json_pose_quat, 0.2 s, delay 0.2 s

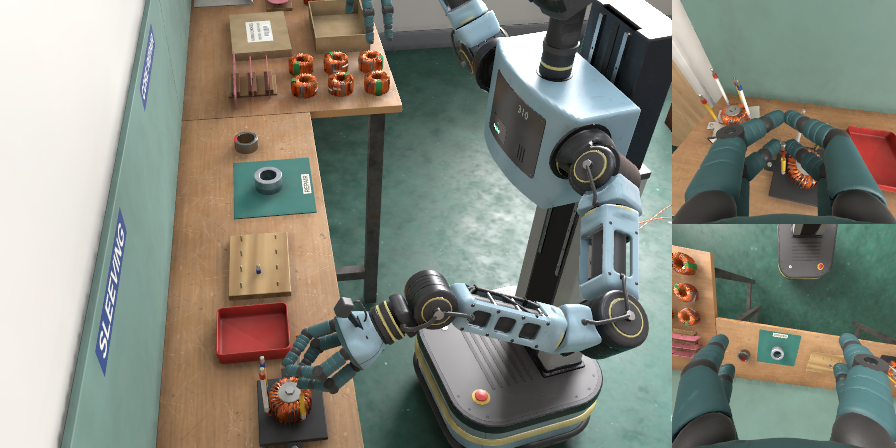R 372 -175 1193, 0 0 -100, 0 100 0, 112, tips 19 -66 131, 19 66 131, -19 66 131, -19 -66 131. L 672 417 962, 91 0 -41, 0 -100 0, 0, tips 19 7 130, 19 -6 130, -19 -10 131, -19 9 131. Base. Camera 792 1031 1817, -21 -71 -67, -96 29 -1
{"right": {"position": [0.372, -0.175, 1.193], "rotation": [0.001, 0.000, -1.000, -0.001], "gripper": 0.112, "thumb": [0.019, -0.066, 0.131], "index": [0.019, 0.066, 0.131], "middle": [-0.019, 0.066, 0.131], "ring": [-0.019, -0.066, 0.131]}, "left": {"position": [0.672, 0.417, 0.962], "rotation": [0.000, 0.841, -0.002, 0.541], "gripper": 0.000, "thumb": [0.019, 0.007, 0.130], "index": [0.019, -0.006, 0.130], "middle": [-0.019, -0.010, 0.131], "ring": [-0.019, 0.009, 0.131]}, "base": [0.000, 0.000, 0.000]}

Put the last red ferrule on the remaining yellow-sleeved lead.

{"left": {"position": [0.672, 0.417, 0.939], "thumb": [0.019, 0.005, 0.130], "index": [0.019, -0.003, 0.129], "middle": [-0.019, -0.004, 0.129], "ring": [-0.019, 0.004, 0.129]}}
